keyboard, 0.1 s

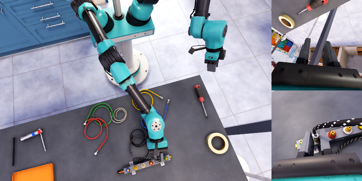R 99 853 -73, 11 47 -88, -99 0 -13, 18. L 374 709 364, 25 85 -46, 55 27 79, 30. Camera 1769, -2 95 32, 100 2 0

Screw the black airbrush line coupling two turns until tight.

R> s1 k2 q2
